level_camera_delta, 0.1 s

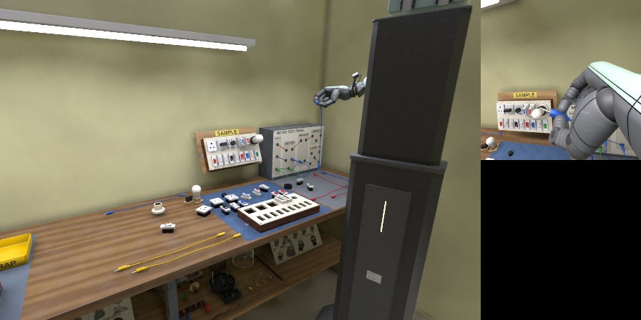R 387 82 1352, -75 63 -19, -42 -24 87, 0, tips 23 42 129, 25 66 131, 8 54 78, -14 51 70. Base. Camera 551, 0 26 96, 100 0 0

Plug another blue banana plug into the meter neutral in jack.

R500500500t500503498i501497498m500500500r500500500 B500500500
